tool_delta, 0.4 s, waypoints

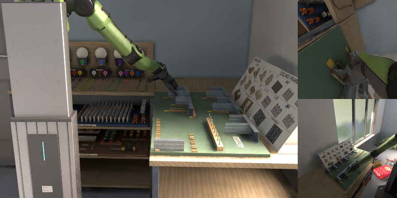R 169 530 1952, 58 79 -20, 22 8 97, 0, tips 15 38 125, 24 50 125, 6 52 125, -10 43 56. Base. Camera 579, 0 28 96, 100 0 0

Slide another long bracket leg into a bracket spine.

R500502500500500500520t501488500i502516500m500514500r500499504 B500500500
